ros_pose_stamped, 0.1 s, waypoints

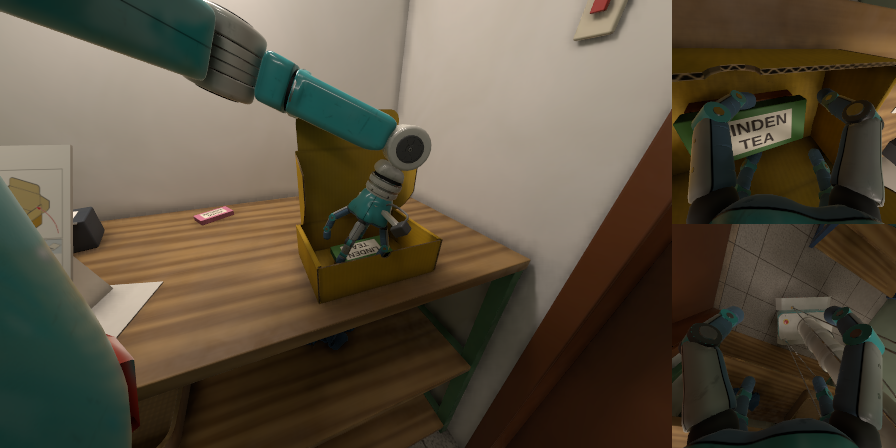R 267 -252 995, -10 -6 -99, -70 72 3, 109, tips 0 -61 123, 61 0 123, 0 61 123, -62 0 123. L 443 303 903, -28 28 -92, -92 -37 17, 88, tips 0 54 124, 47 0 123, 0 -48 124, -53 0 123. Base. Head 43 27. Camera 143 63 1156, 65 61 -46, 68 -73 0
right_pose: {position: {x: 0.2666, y: -0.2522, z: 0.9948}, orientation: {x: 0.377, y: -0.924, z: 0.008, w: 0.059}}
right_gripper: {position: 0.1094}
right_thumb: {thumb_x: 0.0000, thumb_y: -0.0613, thumb_z: 0.1226}
right_index: {index_x: 0.0614, index_y: 0.0000, index_z: 0.1232}
right_middle: {middle_x: 0.0000, middle_y: 0.0615, middle_z: 0.1231}
right_ring: {ring_x: -0.0620, ring_y: 0.0000, ring_z: 0.1232}
left_pose: {position: {x: 0.4428, y: 0.3032, z: 0.9032}, orientation: {x: -0.803, y: 0.562, z: 0.197, w: 0.035}}
left_gripper: {position: 0.0883}
left_thumb: {thumb_x: 0.0000, thumb_y: 0.0535, thumb_z: 0.1235}
left_index: {index_x: 0.0475, index_y: 0.0000, index_z: 0.1235}
left_middle: {middle_x: 0.0000, middle_y: -0.0482, middle_z: 0.1237}
left_ring: {ring_x: -0.0531, ring_y: 0.0000, ring_z: 0.1234}
base: {forward: 0.0000, left: 0.0000, turn_left: 0.000}
head: {pan: 0.753, tilt: 0.477}

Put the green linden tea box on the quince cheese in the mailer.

right_pose: {position: {x: 0.2665, y: -0.2522, z: 0.9948}, orientation: {x: 0.380, y: -0.923, z: 0.005, w: 0.057}}
right_index: {index_x: 0.0615, index_y: 0.0000, index_z: 0.1230}
right_middle: {middle_x: 0.0000, middle_y: 0.0622, middle_z: 0.1235}
right_ring: {ring_x: -0.0614, ring_y: 0.0000, ring_z: 0.1237}
left_pose: {position: {x: 0.4438, y: 0.3031, z: 0.9035}, orientation: {x: -0.803, y: 0.562, z: 0.197, w: 0.035}}
left_gripper: {position: 0.0890}
left_thumb: {thumb_x: 0.0000, thumb_y: 0.0537, thumb_z: 0.1235}
left_index: {index_x: 0.0485, index_y: 0.0000, index_z: 0.1235}
left_middle: {middle_x: 0.0000, middle_y: -0.0492, middle_z: 0.1236}
left_ring: {ring_x: -0.0541, ring_y: 0.0000, ring_z: 0.1234}
base: {forward: -0.0008, left: 0.0000, turn_left: 0.001}
head: {pan: 0.750, tilt: 0.477}
